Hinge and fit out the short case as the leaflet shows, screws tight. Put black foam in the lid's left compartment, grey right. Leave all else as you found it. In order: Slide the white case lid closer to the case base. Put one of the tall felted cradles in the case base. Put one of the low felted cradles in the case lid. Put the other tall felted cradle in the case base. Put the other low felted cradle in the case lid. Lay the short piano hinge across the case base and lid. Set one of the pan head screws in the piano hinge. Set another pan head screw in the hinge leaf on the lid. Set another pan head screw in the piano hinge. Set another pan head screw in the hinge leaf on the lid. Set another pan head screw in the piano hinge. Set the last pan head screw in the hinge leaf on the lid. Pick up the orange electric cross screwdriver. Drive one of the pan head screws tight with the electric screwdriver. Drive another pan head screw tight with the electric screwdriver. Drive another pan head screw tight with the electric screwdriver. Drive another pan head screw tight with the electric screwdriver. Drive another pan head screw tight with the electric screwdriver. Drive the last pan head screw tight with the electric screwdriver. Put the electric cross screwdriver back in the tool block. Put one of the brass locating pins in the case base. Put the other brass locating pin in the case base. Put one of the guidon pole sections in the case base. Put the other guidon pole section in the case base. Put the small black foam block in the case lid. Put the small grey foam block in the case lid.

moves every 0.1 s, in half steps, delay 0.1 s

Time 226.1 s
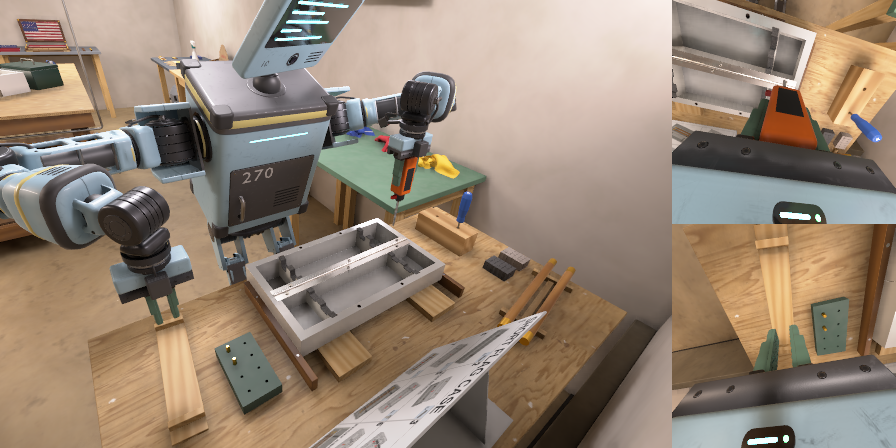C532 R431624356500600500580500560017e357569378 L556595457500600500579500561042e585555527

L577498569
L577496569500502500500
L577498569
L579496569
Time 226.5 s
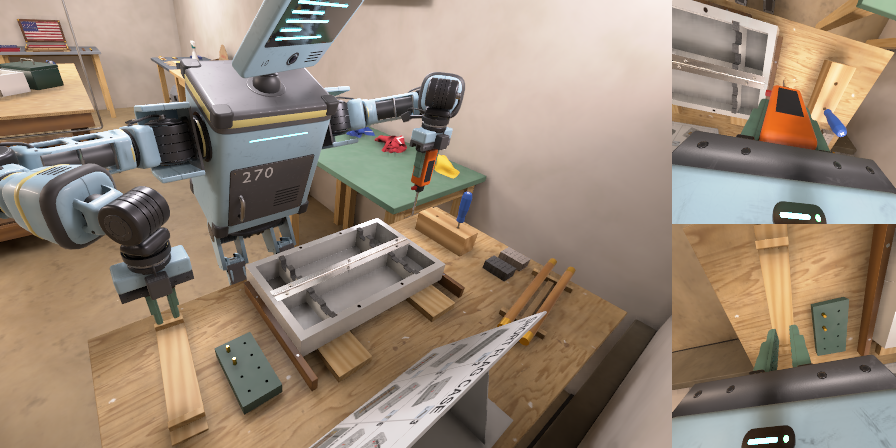C532 R431624356500600500580500560017e357569378 L573595472499600500580501560042e584562546

L579496569501502498500
L577498569
L575502566500502500500
L566512557
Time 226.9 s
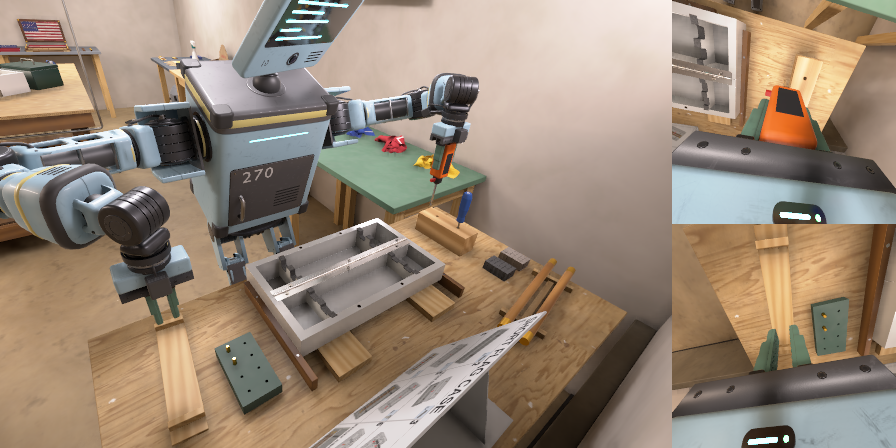C532 R431624356500600500580500560017e357569378 L590595487499600500581501559042e579567559

L551524544
L528532524
L508534507
L500524500
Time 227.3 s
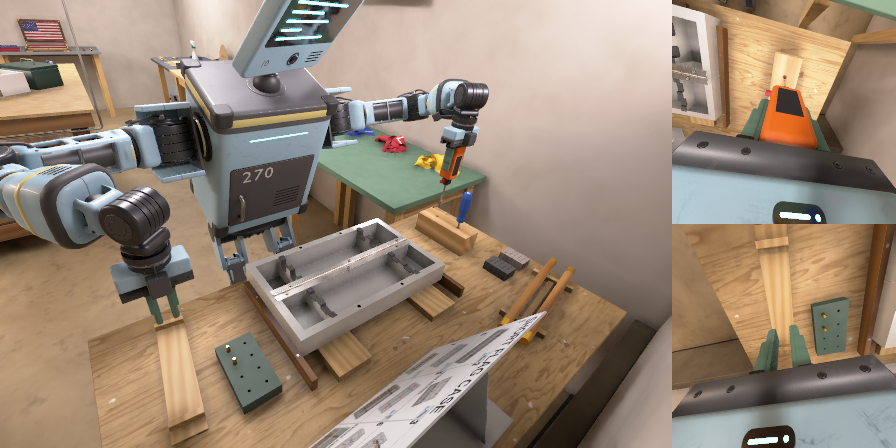C532 R431624356500600500580500560017e357569378 L598602494499600500581500559042e577570564

hold
L501500498
hold
L500498500
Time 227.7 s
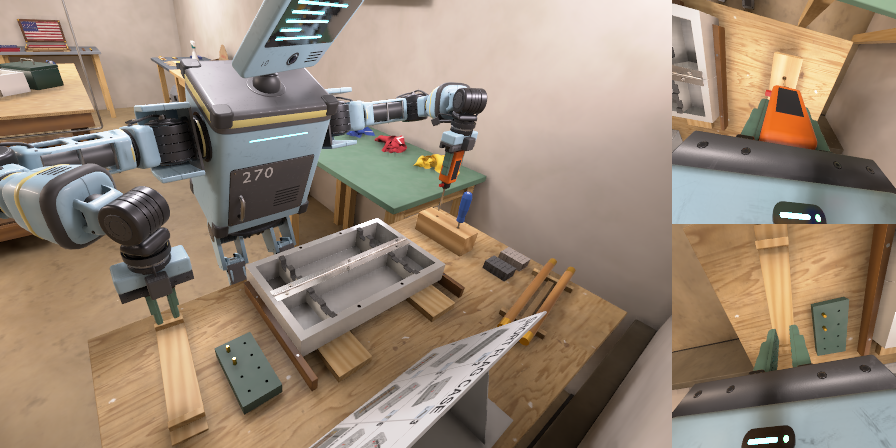C532 R431624356500600500580500560017e357569378 L598604493499600500581500559042e577571564

hold
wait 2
L500508500
L500518500500496500500
L500522500
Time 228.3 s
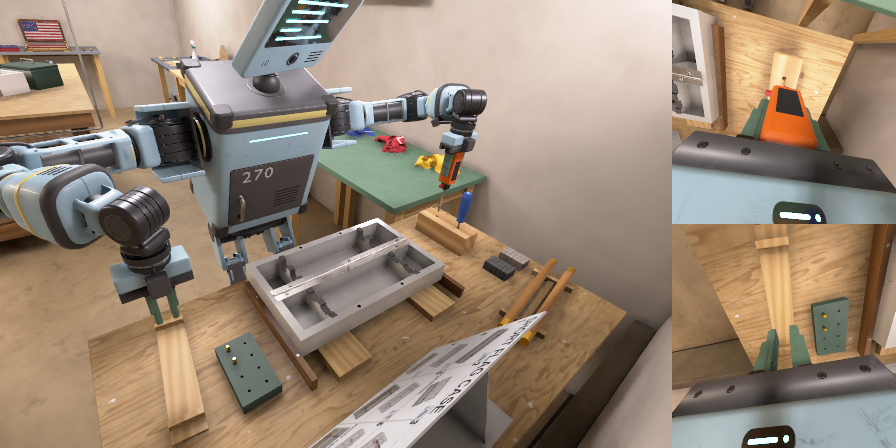C532 R431624356500600500580500560017e357569378 L598606493499600500580500559042e576571565

L500518500
L500512500
L500508500
hold
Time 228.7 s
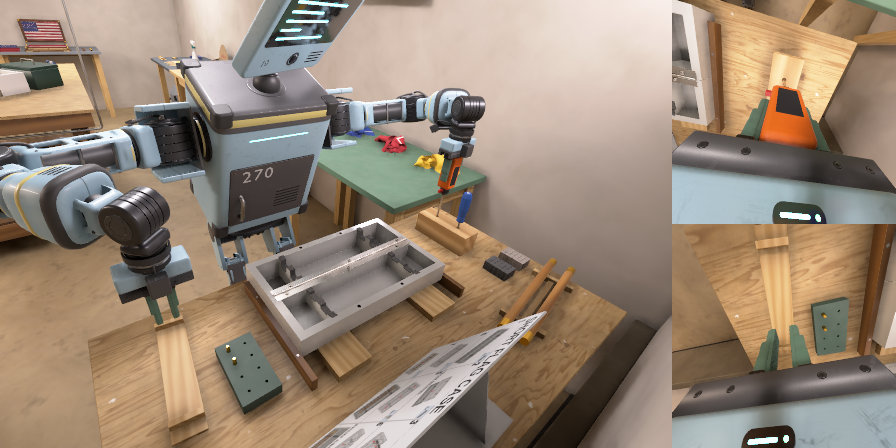C532 R431624356500600500580500560017e357569378 L598609493499600500580500560042e576572565

hold
hold
L500514500
L500530500
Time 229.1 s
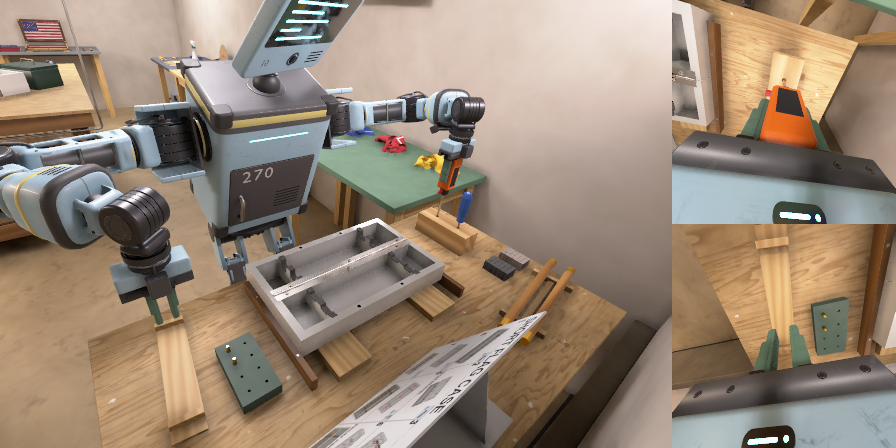C532 R431624356500600500580500560017e357569378 L598611493499600500580500560042e576572566

L500540500
L498542499
L498540499
L500532500
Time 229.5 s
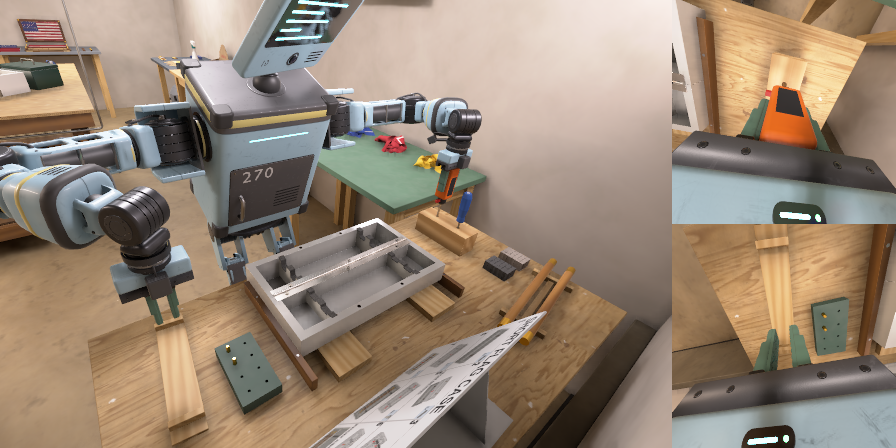C532 R431624356500600500580500560017e357569378 L598620493499600500580500560042e575573567

L500522500
L500512500
L500504500
hold
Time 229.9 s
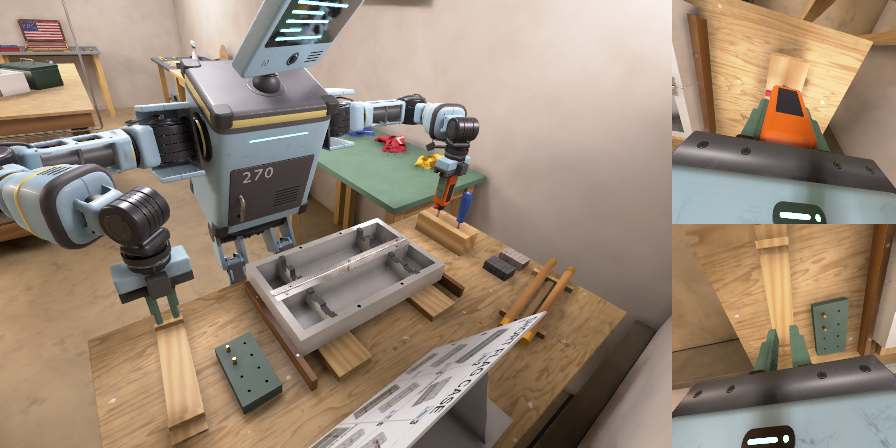C532 R431624356500600500580500560017e357569378 L598624493499600500580501560042e575573567

hold
L500500500500500500518
hold
hold
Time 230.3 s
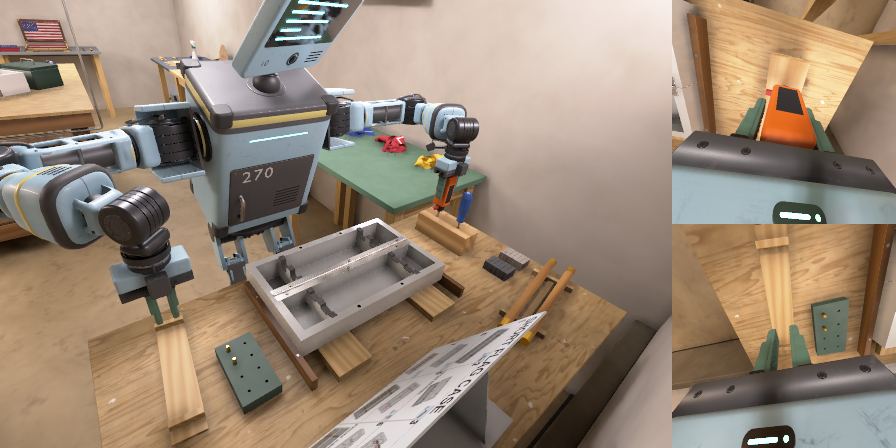C532 R431624356500600500580500560017e357569378 L598624493499600500580501560060e575573567

hold
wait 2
R521510498500502500504 L500474500
R545520498500502500508 L500446500
R564530495 L500434500
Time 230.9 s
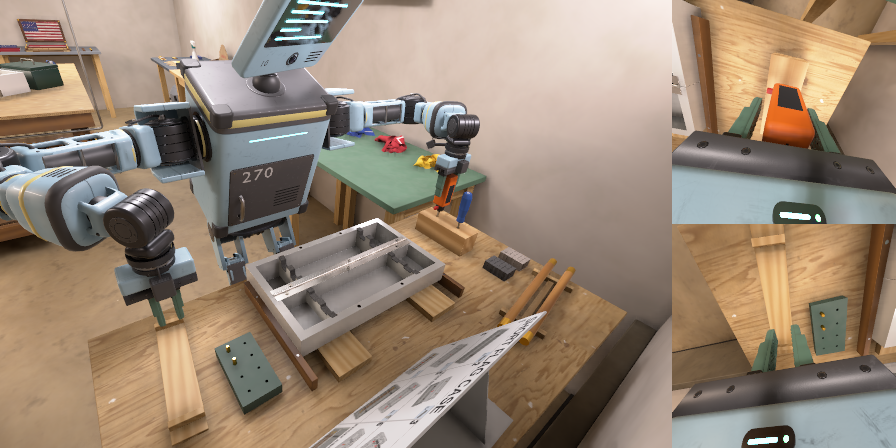C532 R436626355500600500581500559025e361569376 L598618493499600500580501560060e575573567

R577536495500500500504 L500432500
R581540497e580498467 L500432500502502501500
R578544498 L496434499500506500500
R564546497 L483446488500518500500
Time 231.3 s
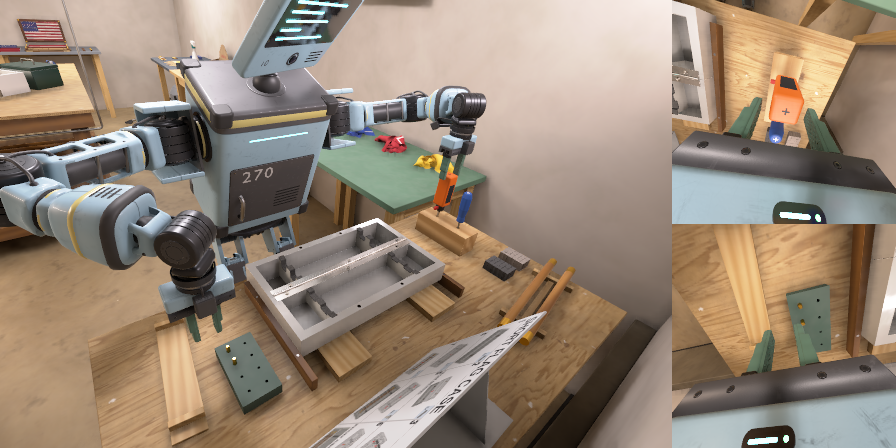C532 R453635354500600500581500559029e378569368 L597603493499600500581501558060e577571564

R545550498 L467460477500528500500
R524544497 L456476467500534500500e512482476
R506534500e511502497 L449488463501536498500e512480476
R500520500e503508499 L447502462501538498500
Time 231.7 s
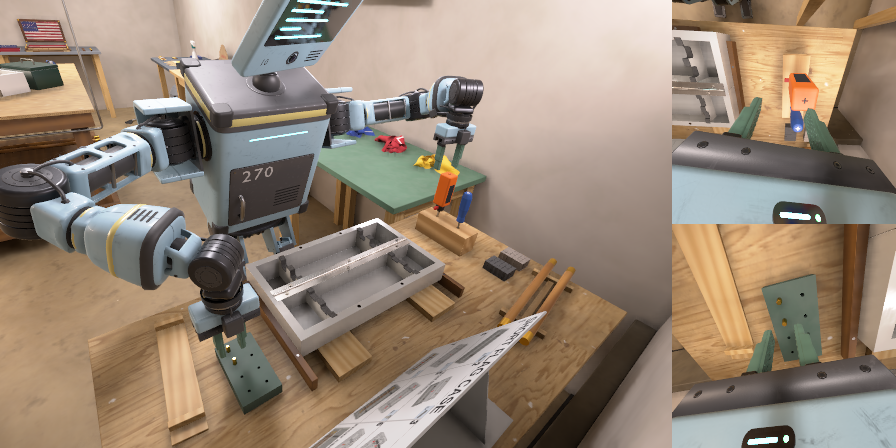C532 R459644354500600500581500559029e385571366 L589597487500600500593500537060e579567559

Re496514499 L450518465500538500500
L462532469499538502500
R500500500 L470550476499536502500
L478560484500536500500
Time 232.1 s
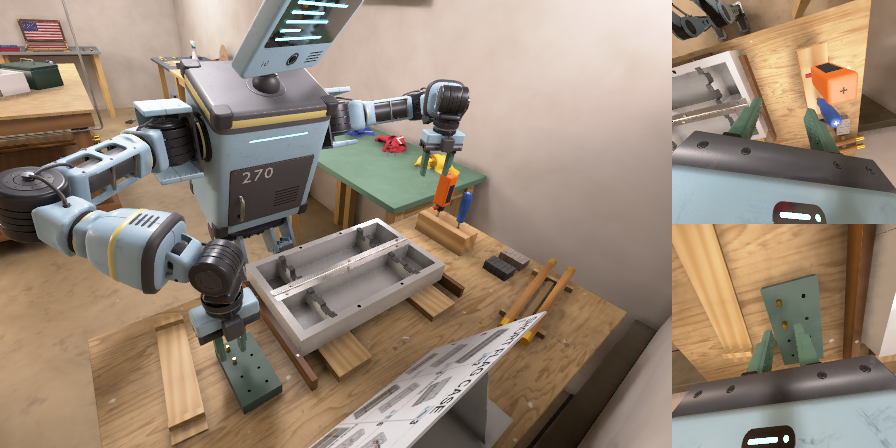C532 R459646354500600500581500559029e385573366 L580604480500600501600500509060e581567555

L487564489500536500500
L492564493498536499500
L495564496498536499500
L496558499498532499500
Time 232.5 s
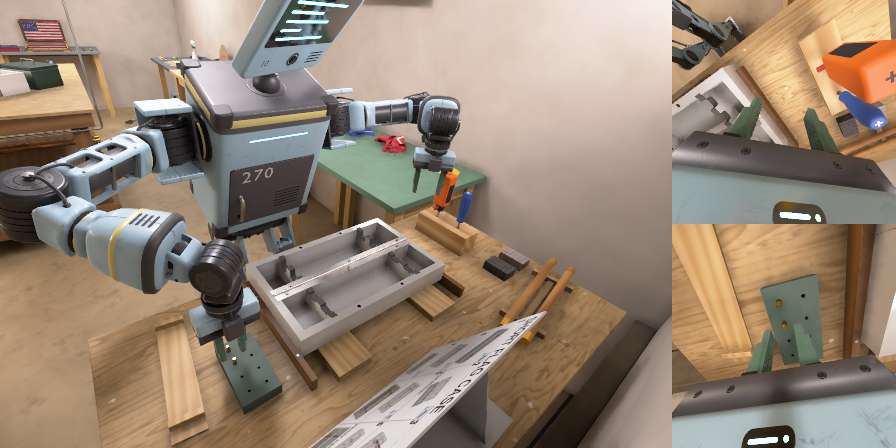C532 R459646354500600500581500559029e385573366 L577618478500600501598500481060e581570555

L499546497500526500500
L501526498500516500500
L500508500
hold
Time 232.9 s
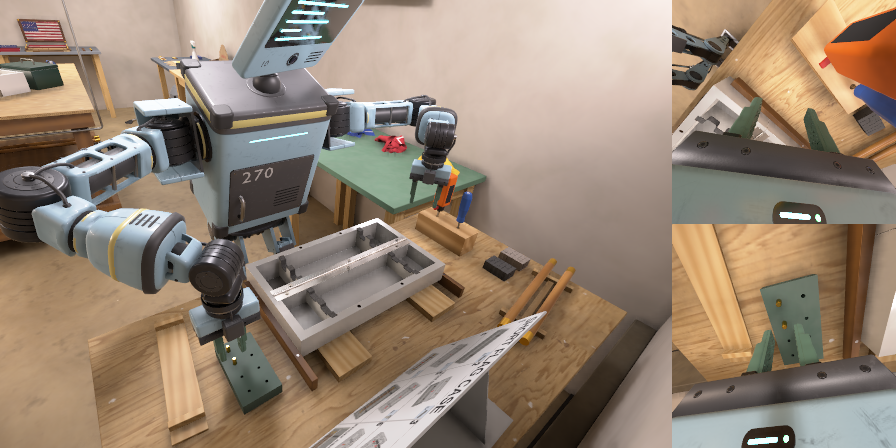C532 R459646354500600500581500559029e385573366 L577624478500600500595500468060e581572555

hold
R500512500500500500493
R501522498500500500488
R503526499
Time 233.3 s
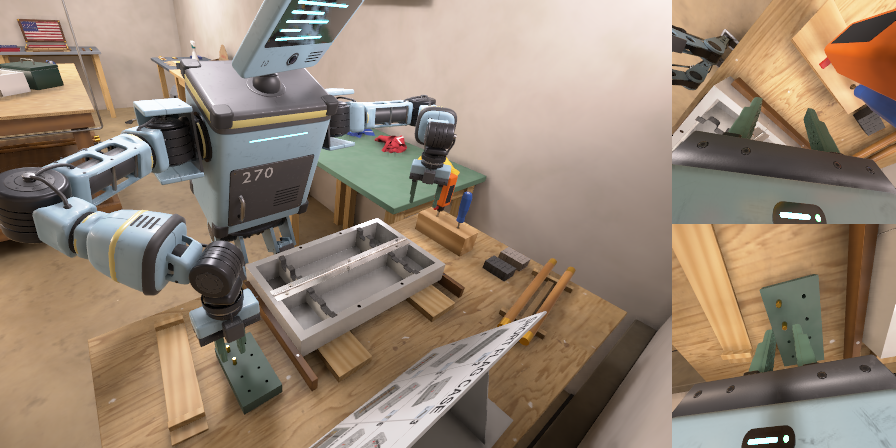C532 R459648354500600500581500559017e385574366 L577624478500600500595500469060e581572555

R502524501
R499520502
R500512500
R501506498
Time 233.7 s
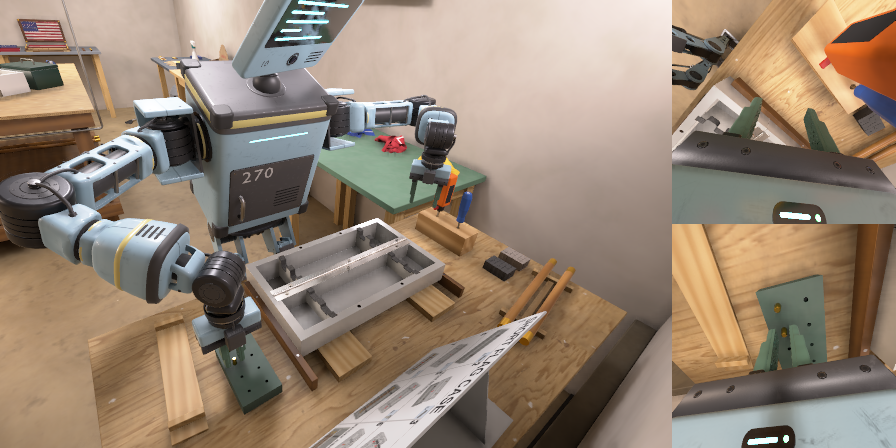C532 R459652354500600500581500559017e386576366 L577624478500600500595500469060e581572555

hold
hold
R499500502500500500483
hold
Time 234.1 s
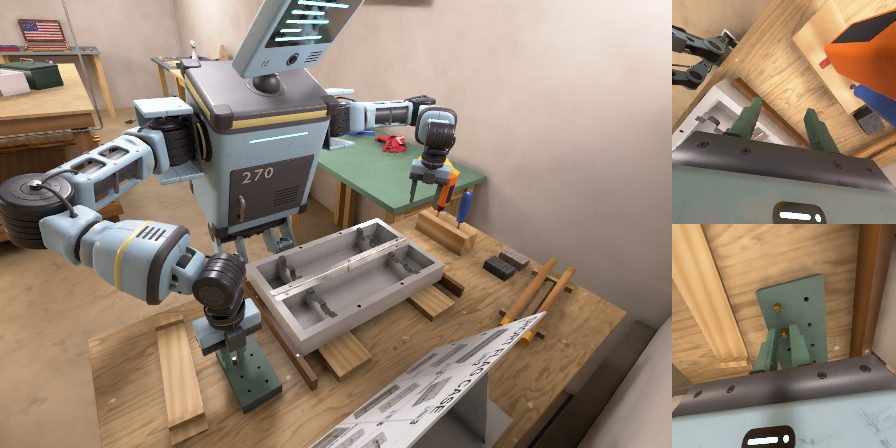C532 R459653354500600500581500559015e386576366 L577624478500600500595500469060e581572555

hold
hold
R500498500
R500486500
R500474500
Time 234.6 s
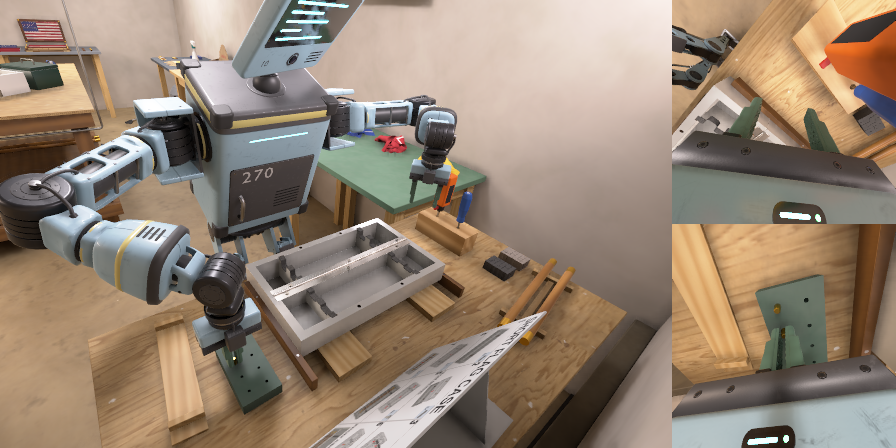C532 R459652354500600500581500559007e386575366 L577624478500600500595500469060e581572555

R500472500
R500478500
R500486500
R500492500
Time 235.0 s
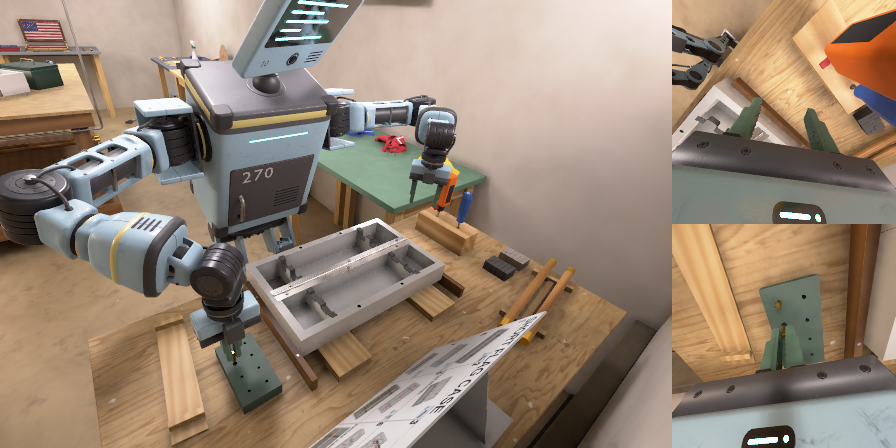C532 R459647354500600500581500559007e385574366 L577624478500600500595500469060e581572555

hold
hold
hold
R501480511
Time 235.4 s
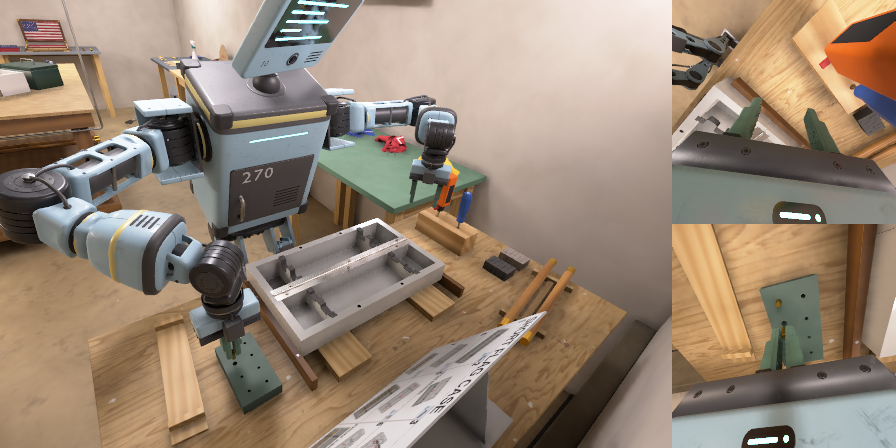C532 R459646354500600500581500559007e385574366 L577624478500600500595500469060e581572555

R499462529
R498458558
R498466584e495480503
R500472597
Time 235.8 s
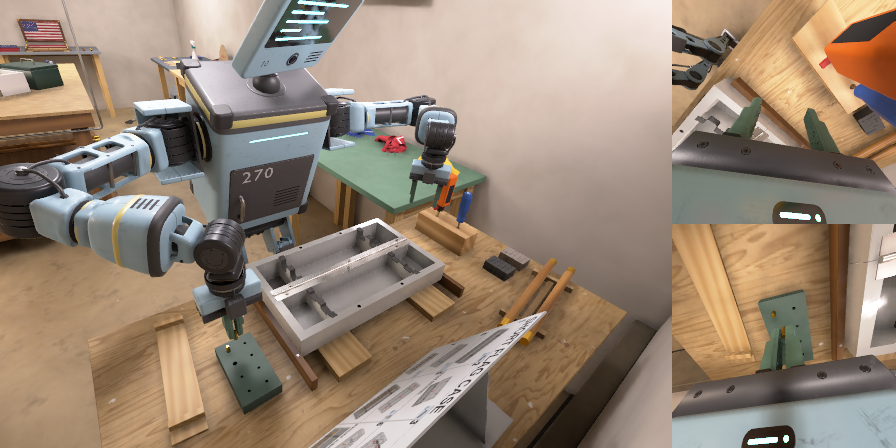C532 R459638366500600500581500559007e383570367 L577624478500600500595500469060e581571555

R503478602
R507482603
R513482603
R520482603e557482493
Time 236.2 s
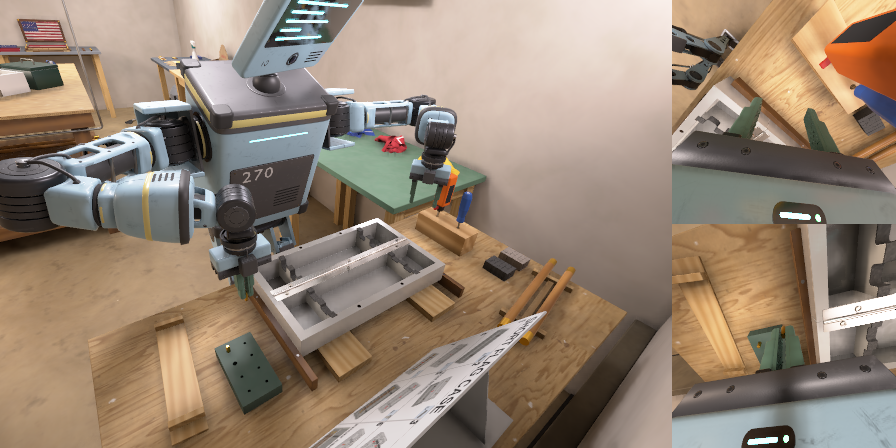C532 R461634388500600500581500559007e388568366 L577624478500600500595500469060e581571555

R527480599
R534480597
R541480595
R546480592e606480509
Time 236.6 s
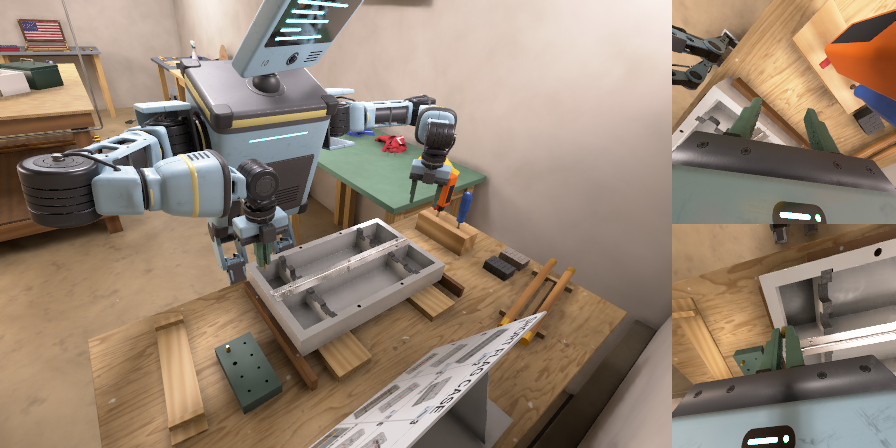C532 R468629410500600499581500559007e406564365 L577624478500600500595500469060e581571555

R551482590e613478520
R556482587e613482528
R558486582e607488534
R551500569e588498532
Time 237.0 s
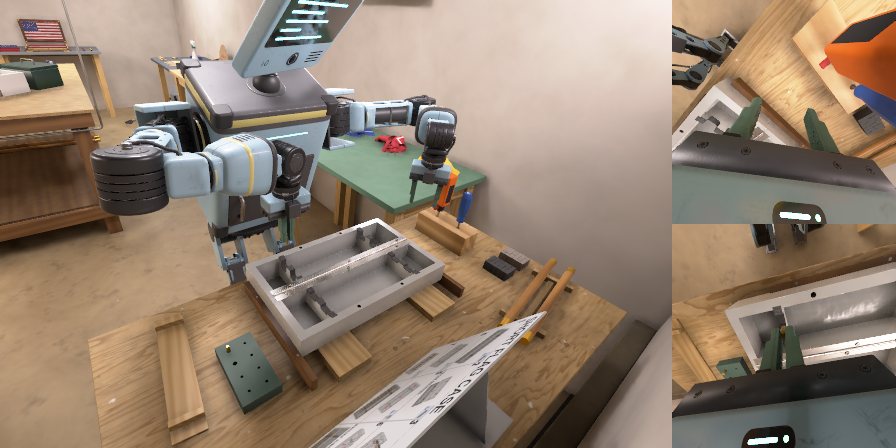C532 R480625429500600499581501559007e431559370 L577624478500600500595500469060e581571555

R540516553e569508528
R522528530
R506534508
R500524500
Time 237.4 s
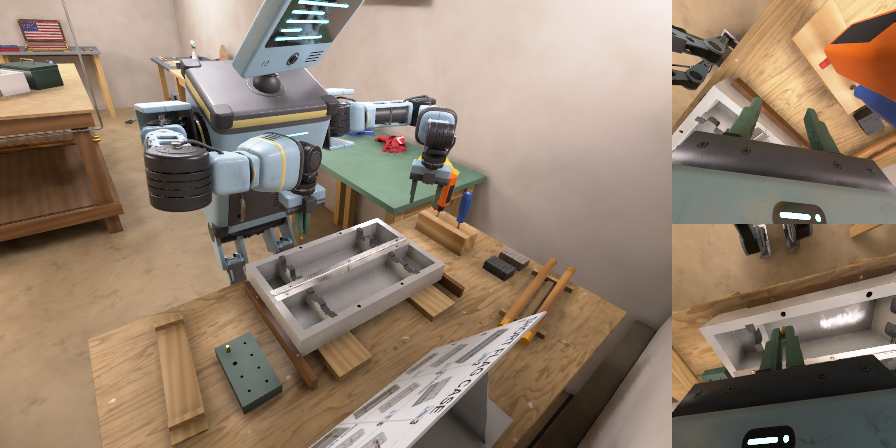C532 R486631436500600500581500559007e441563374 L577624478500600500595500469060e581571555

hold
R500502500
hold
hold
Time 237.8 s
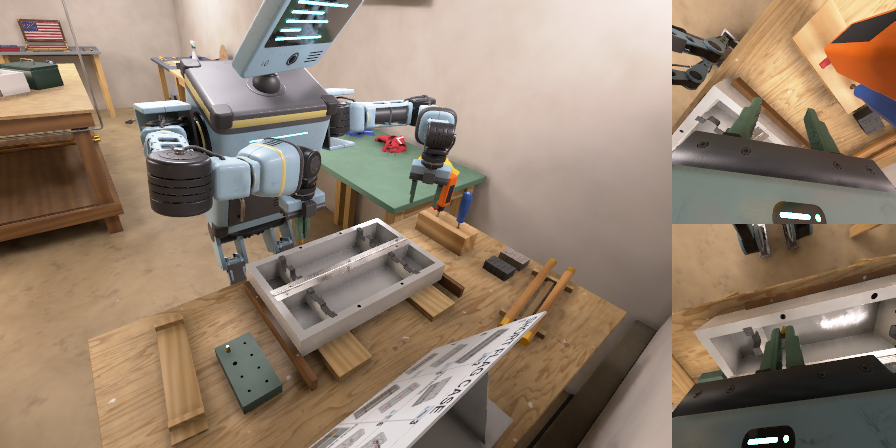C532 R486632436500600500581500559007e441563374 L577624478500600500595500469060e581571555

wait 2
R496506505
R495514509
R495518509
R496518505
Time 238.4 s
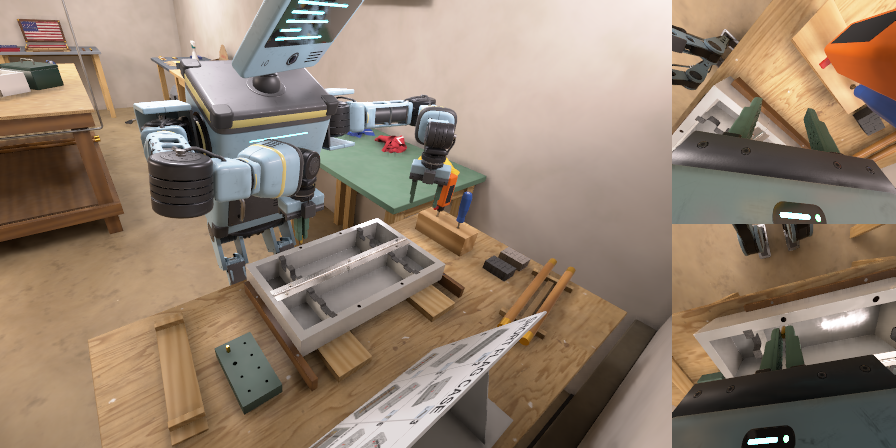C532 R485634437500600500581500559007e442565375 L577624478500600500595500469060e581571555

R499516502
R500510500
R501508498
R500508500
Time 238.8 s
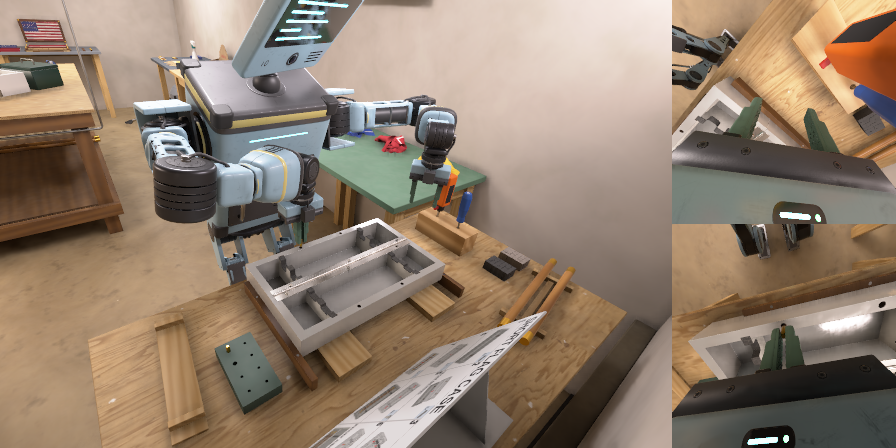C532 R485637438500600500581500559007e443567375 L577624478500600500595500469060e581571555

R500508500
R500508500
R500506500
hold
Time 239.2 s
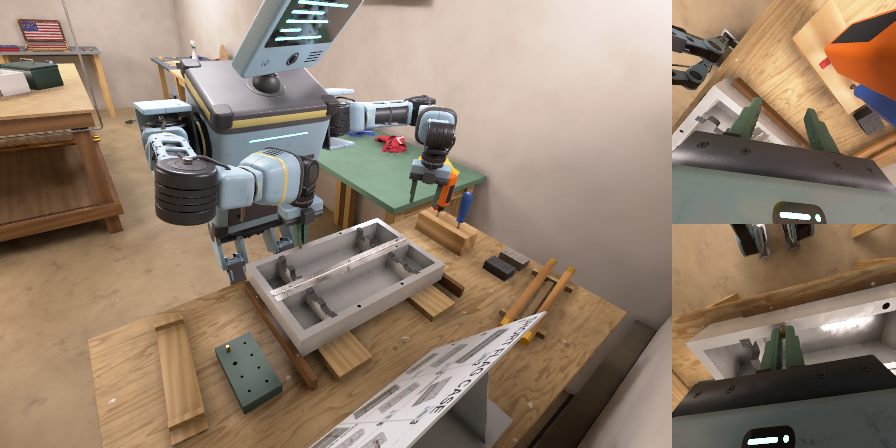C532 R485639438500600500581500559007e443568375 L577624478500600500595500469060e581571555

hold
R500506500
R500510500
R500510500
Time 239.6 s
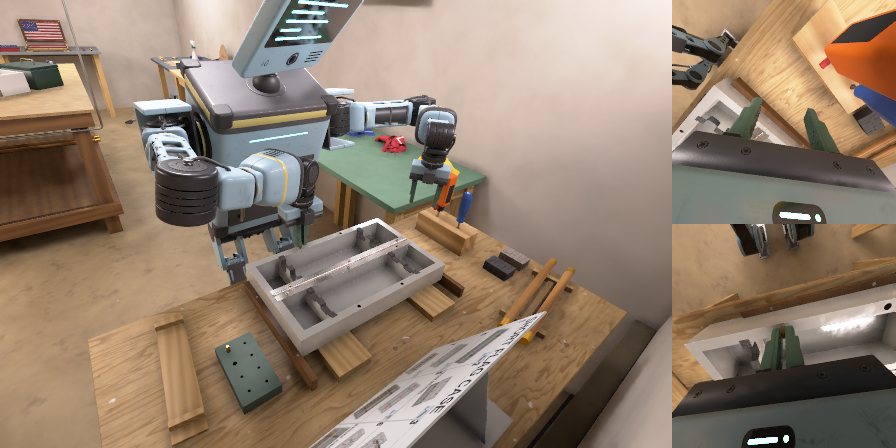C532 R485640438500600500581500559007e443569375 L577624478500600500595500469060e581571555

R500508500502500501511
hold
R501502498500500500500
R500500500
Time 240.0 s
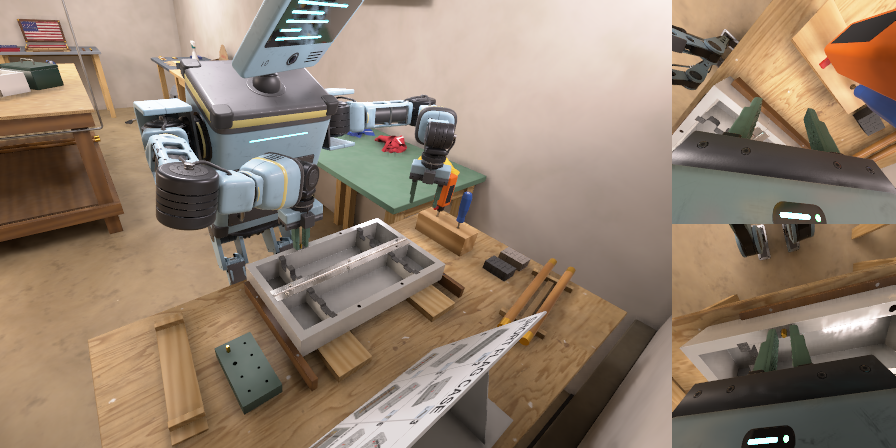C532 R485641438500600500581500559018e443569375 L577624478500600500595500469060e581571555

hold
hold
hold
hold
R500496500
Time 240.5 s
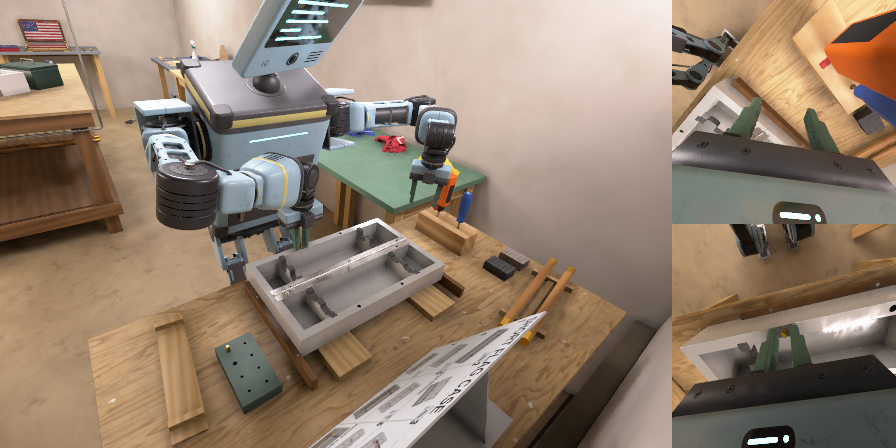C532 R485641438500600500581500559018e443569375 L577624478500600500595500469060e581571555

R499476497
R497458491500500500503
R489460469 L500500500
R479472447e441476475
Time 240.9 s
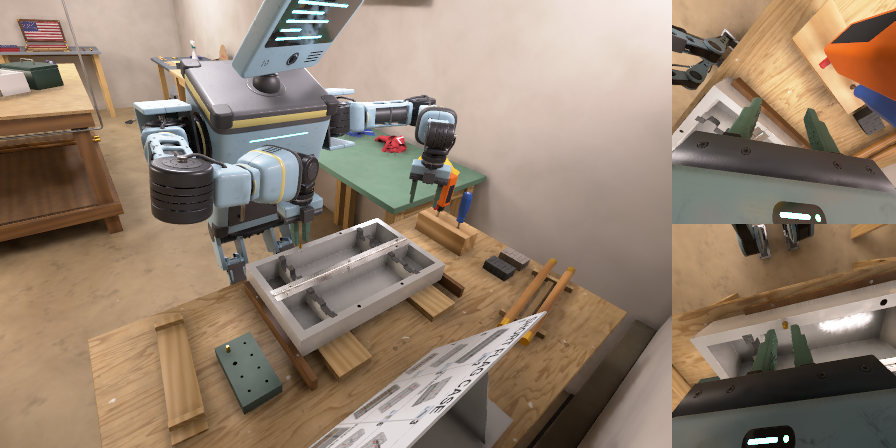C532 R484634435500600500581500559021e439565373 L577624478500600500595500469060e581571555

R469488425
R466500409500500500504
R463506404
R463506404
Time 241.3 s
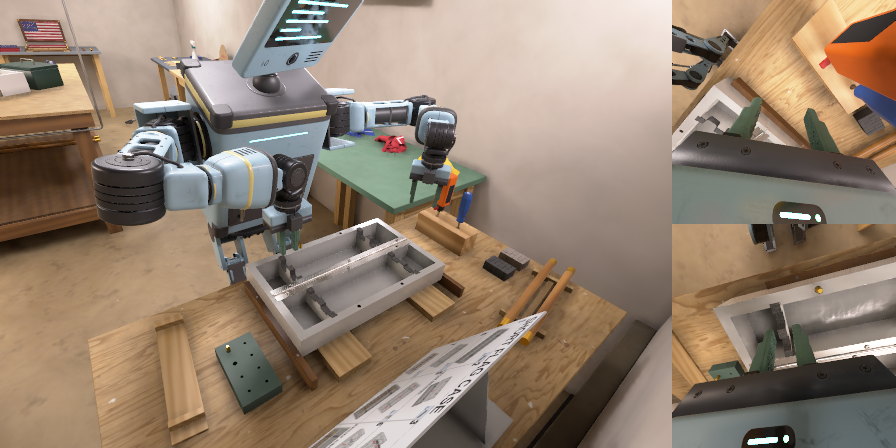C532 R476633416500600501581500559025e418565366 L577624478500600500595500469060e581571555

R462506404e405502488
R462506404497500501505e409500494
R463506404e416504498
R463506404e424508503
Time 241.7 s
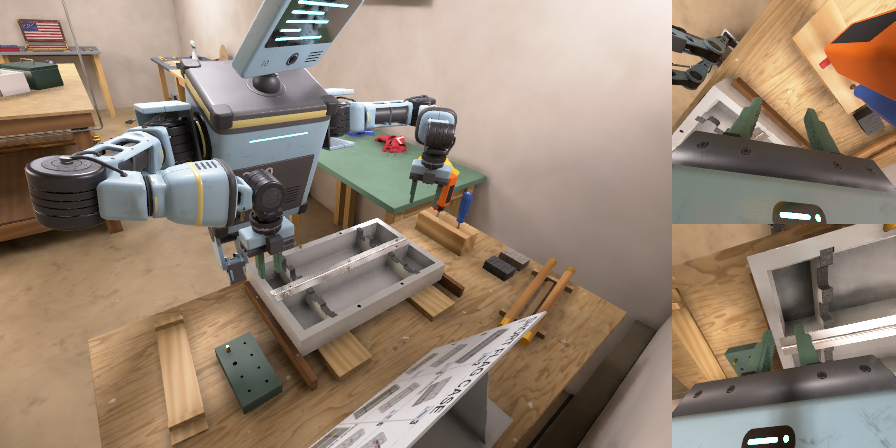C532 R468634395500600500581500559030e398566365 L577624478500600500595500469060e581571555

R463508404500500500500e429510507 Le500494500
R463506404e438506510
R463508404
R465512407
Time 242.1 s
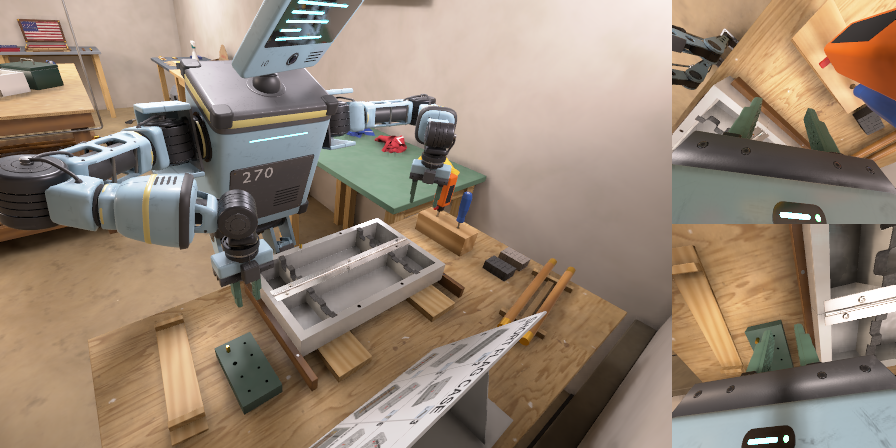C532 R459636374500600501581500559030e384568367 L577624478500600500595500469060e581571555

R471520421
R477532440
R488538467
R495536490
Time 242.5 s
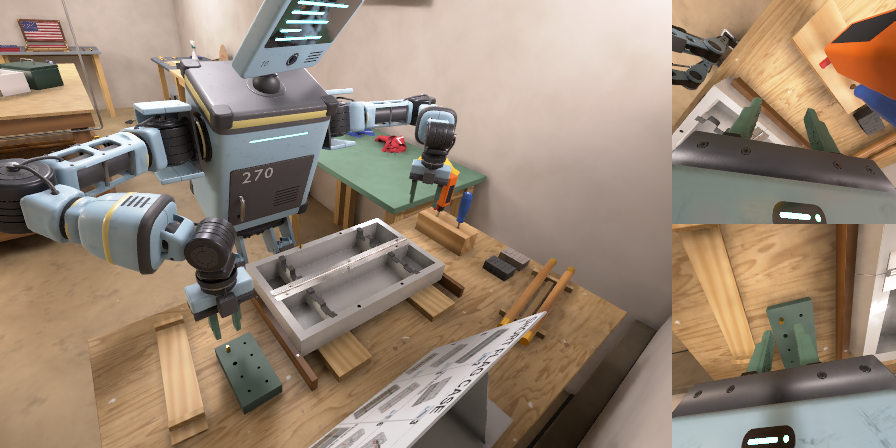C532 R454643361500600501581500559030e379571368 L577624478500600500595500469060e581571555

R500524500
R500510500
hold
hold
